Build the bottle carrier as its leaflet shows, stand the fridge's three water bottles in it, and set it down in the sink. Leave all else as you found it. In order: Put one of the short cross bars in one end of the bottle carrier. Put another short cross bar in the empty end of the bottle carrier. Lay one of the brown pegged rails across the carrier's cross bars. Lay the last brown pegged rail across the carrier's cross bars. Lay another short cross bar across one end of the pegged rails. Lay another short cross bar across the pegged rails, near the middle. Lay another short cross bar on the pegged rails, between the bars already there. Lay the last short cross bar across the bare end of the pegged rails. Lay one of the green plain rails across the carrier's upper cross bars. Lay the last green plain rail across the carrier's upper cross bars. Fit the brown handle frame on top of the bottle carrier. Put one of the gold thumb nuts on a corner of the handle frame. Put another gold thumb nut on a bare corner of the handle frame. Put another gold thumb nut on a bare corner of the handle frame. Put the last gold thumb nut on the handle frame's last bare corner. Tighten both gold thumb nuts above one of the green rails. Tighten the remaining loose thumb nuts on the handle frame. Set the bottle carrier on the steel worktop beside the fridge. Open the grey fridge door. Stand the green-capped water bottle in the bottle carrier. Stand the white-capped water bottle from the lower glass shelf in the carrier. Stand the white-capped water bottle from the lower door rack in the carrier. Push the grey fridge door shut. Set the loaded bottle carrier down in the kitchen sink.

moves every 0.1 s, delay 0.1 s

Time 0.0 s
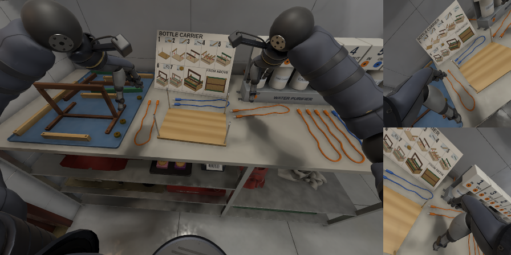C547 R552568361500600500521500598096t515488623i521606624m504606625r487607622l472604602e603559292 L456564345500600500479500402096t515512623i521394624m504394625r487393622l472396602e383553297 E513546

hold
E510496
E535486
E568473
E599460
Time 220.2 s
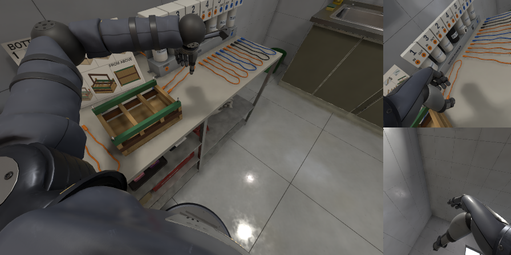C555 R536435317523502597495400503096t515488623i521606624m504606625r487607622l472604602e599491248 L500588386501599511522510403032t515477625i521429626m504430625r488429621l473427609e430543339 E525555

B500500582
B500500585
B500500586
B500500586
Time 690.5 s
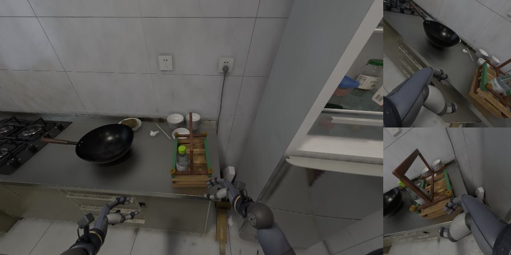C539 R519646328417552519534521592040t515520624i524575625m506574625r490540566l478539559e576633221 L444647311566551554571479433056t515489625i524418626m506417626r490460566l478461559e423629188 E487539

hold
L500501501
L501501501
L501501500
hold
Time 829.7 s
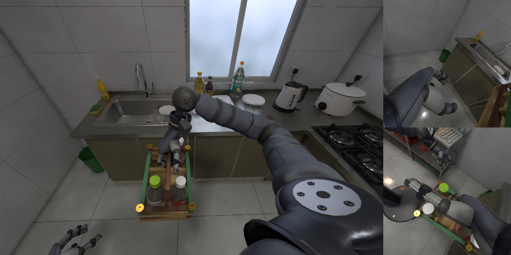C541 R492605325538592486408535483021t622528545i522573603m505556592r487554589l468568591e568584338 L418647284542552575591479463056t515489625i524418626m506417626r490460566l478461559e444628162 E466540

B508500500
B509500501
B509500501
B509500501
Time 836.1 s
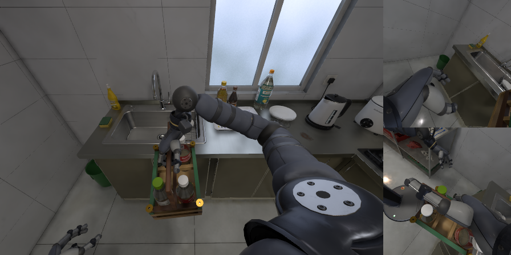C541 R492605325538592486408536483021t622528545i522573603m505556592r487554588l468566589e568584338 L418646284542552575591479463056t515489625i524418626m506417626r490460566l478461559e444628162 E466540

B509500501
B510500501
B510500501
B511500500
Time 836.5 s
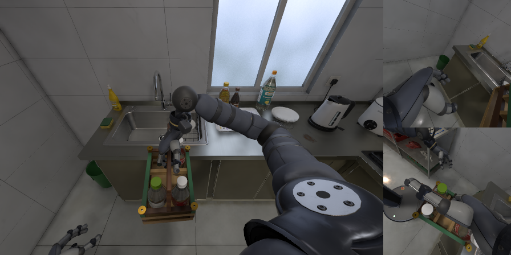C541 R492605325538592486408535482021t622528545i522573603m505555592r487554589l468568591e568584338 L418647284542552575591479463056t515489625i524418626m506417626r490460566l478461559e444628162 E466540

B511500500
B511500500
B511500501
B511500501
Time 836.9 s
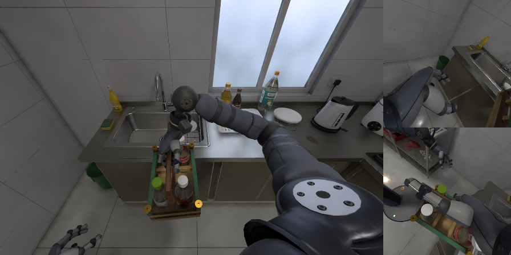C541 R492605325538591486408536483021t622528545i522573603m505556592r487554589l468566590e568584338 L418646284542552575591479463056t515489625i524418626m506417626r490460566l478461559e444628162 E466540

B511500501
B511500501
B512500501
B512500501
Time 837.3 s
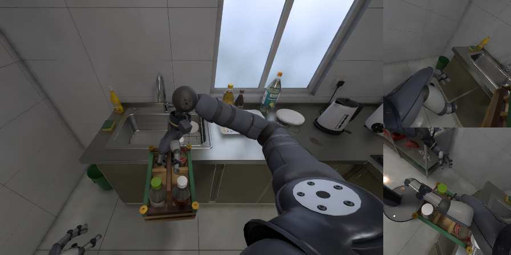C541 R492605325538592486408535483021t622528545i522573603m505556592r487554589l468567590e568584338 L418647284542552575591479463056t515489625i524418626m506417626r490460566l478461559e444628162 E466540

B511500501
B511500501
B511500501
B510500501
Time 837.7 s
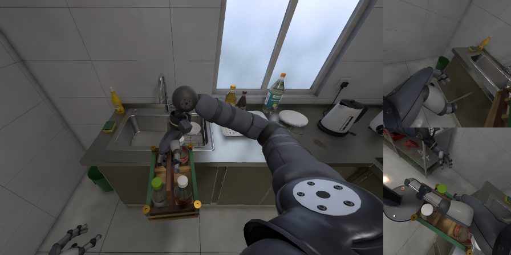C541 R492605325538591486408535483021t622528545i522573603m505556592r487554589l468566590e568584338 L418647284542552575591479463056t515489625i524418626m506417626r490460566l478461559e444628162 E466540

B510500501
B510500500
B510500500
B509500500
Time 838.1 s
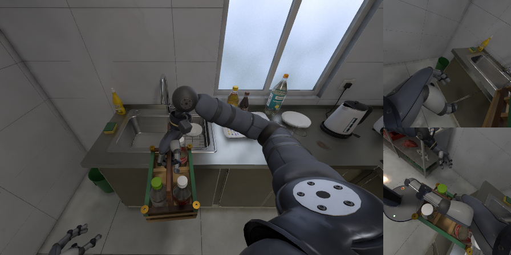C541 R492605325538592486408535483021t622528545i522573603m505556592r487554589l468567590e568584338 L418646284542552575591479463056t515489625i524418626m506417626r490460566l478461559e444628162 E466540

B509500501
B508500501
B508500501
B508500500
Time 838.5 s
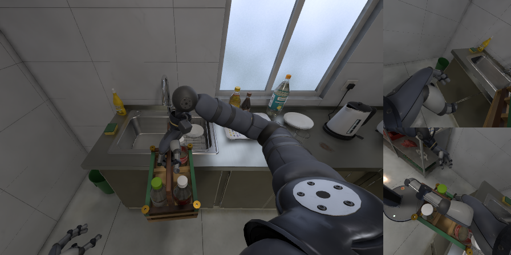C541 R492605325538592486408535483021t622528545i522573603m505556592r487554589l468567590e568584338 L418647284542552575591479463056t515489625i524418626m506417626r490460566l478461559e444628162 E466540

B507500500
B506500500
B506500501
B506500501
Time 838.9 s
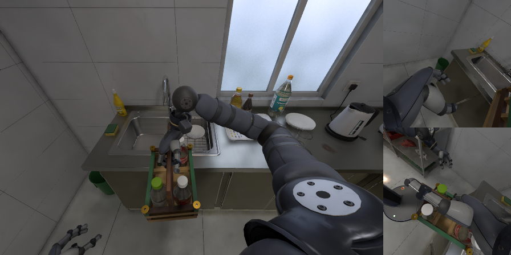C541 R492605325538591486408535483021t622528545i522573603m505556592r487554589l468567590e568584338 L418647284542552575591479463056t515489625i524418626m506417626r490460566l478461559e444628162 E466540

B505500500
B504500500
B503500500
B503500500
